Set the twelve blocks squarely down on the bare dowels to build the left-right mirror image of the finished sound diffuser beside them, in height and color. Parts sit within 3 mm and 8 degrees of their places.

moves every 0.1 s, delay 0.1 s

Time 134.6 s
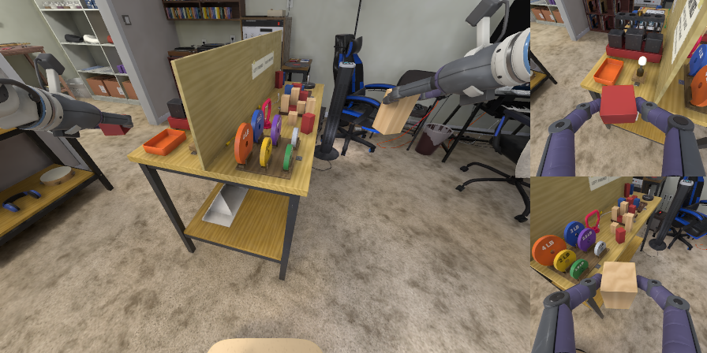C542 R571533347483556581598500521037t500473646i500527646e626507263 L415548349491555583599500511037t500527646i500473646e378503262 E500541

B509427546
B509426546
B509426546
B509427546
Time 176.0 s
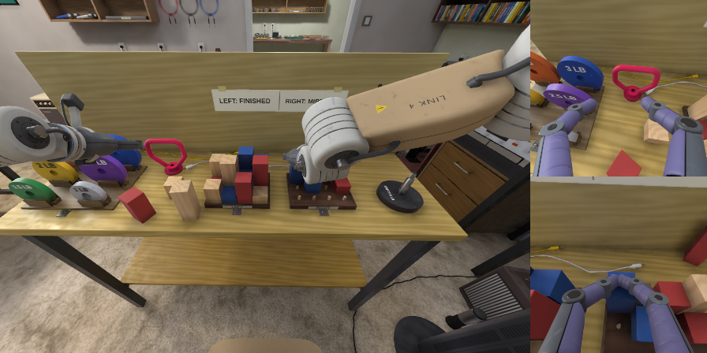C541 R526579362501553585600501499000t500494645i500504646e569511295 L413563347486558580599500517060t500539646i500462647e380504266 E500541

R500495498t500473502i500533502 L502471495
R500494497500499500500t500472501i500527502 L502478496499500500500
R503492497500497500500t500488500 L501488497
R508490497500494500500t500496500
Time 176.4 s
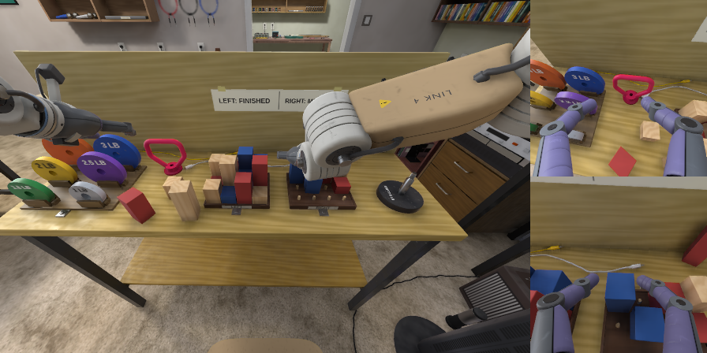C542 R526577361500555584600501500056t500462646i500535647e569510294 L414551345487559579599500517060t500539646i500462647e381499261 E500541

R513486494499490500500
R517482491499487500500 L502499499
R520479487499484500500e557490482
R522477484499483500500e561495477
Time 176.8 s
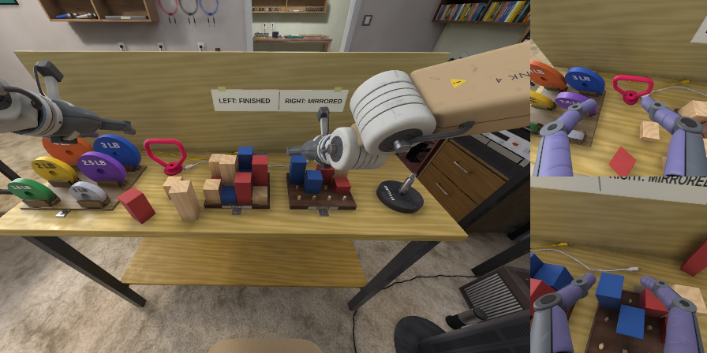C542 R531571359487555582599500516060t500461646i500538647e584506291 L414551345487559579599500517060t500539646i500462647e381499261 E500541

R523476481499482500500e563502472
R524476478499482500500
R525477475499482500500
R525477473499483500500
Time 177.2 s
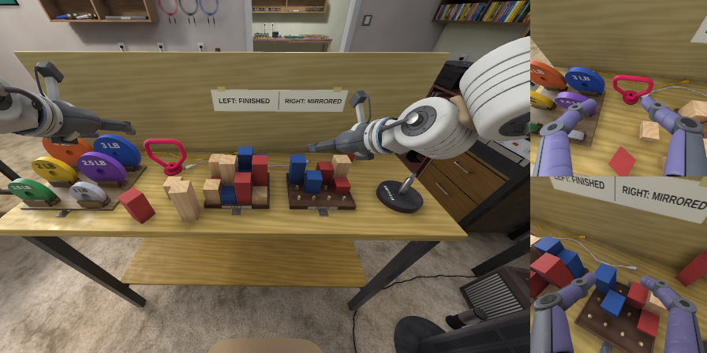C542 R540561350467556576591500541060t500461646i500538647e609505279 L414551345487559579599500517060t500539646i500462647e380499261 E500541

R523479472499484500500
R521481473499485500500
R516485478499488500500
R511490485499493500500
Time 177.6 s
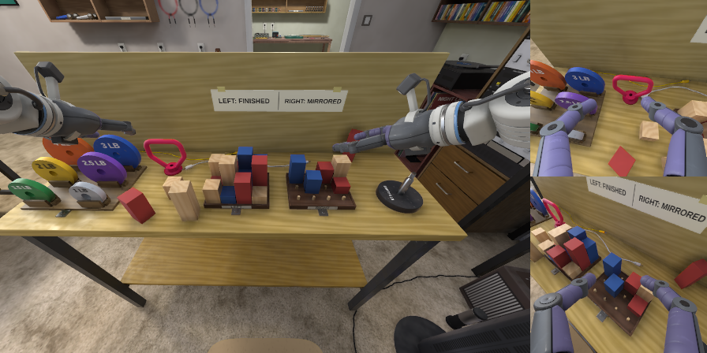C542 R549553339450556566580500560060t500461646i500538647e628512263 L414551345486559579599500517060t500539646i500462647e380499261 E500541

R505494492499496500500
hold
R500499499
hold
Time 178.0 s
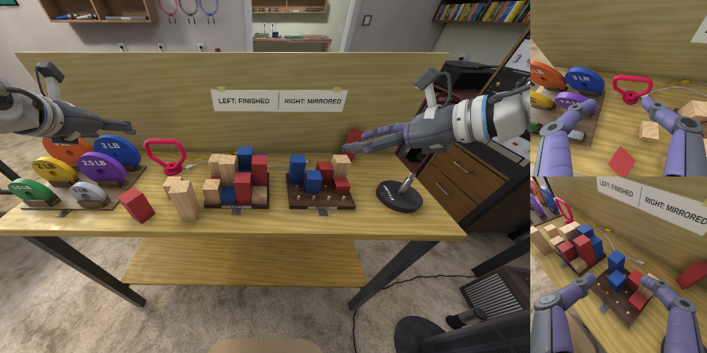C542 R551551336447557563576500565060t500461646i500538647e632514258 L414551345486559579599500517060t500539646i500462647e380499261 E500541

hold
hold
hold
R499499499
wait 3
B500502500
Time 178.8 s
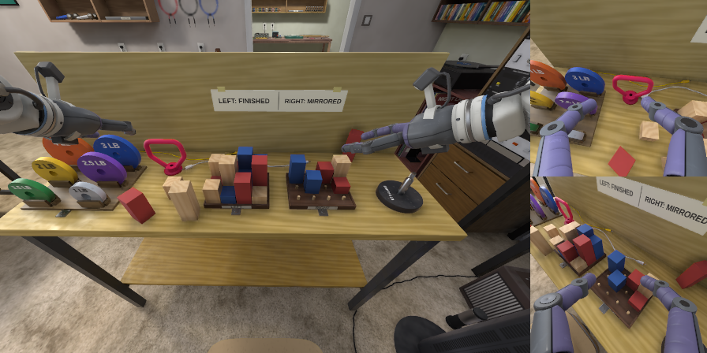C542 R551551336447557563576501564060t500461646i500538647e632514258 L414551345486559579599500517060t500539646i500462647e380499261 E500541

B500506500
B499511499
B499518498
B499525498
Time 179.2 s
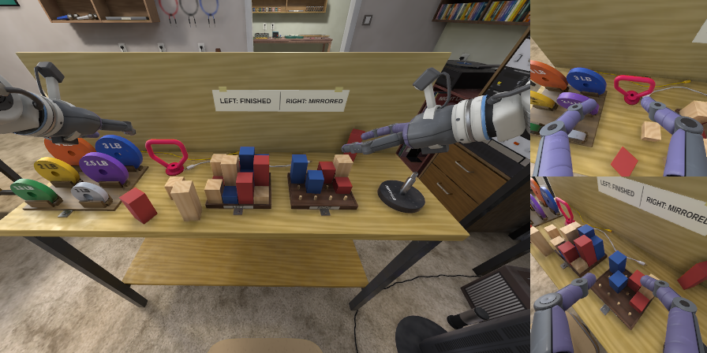C542 R551551336447557562576501565060t500461646i500538647e631514258 L414551345486559579599500517060t500539646i500462647e379499261 E500541

B499530498
B498535497
B498541497
B497546496
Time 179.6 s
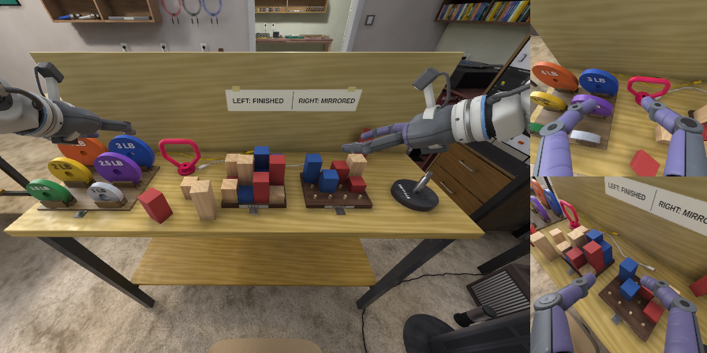C542 R551551336447557562576501565060t500461646i500538647e631514258 L413551345486559579599500517060t500539646i500462647e380499261 E500541

B497550496
B497555496
B497559495
B497562495
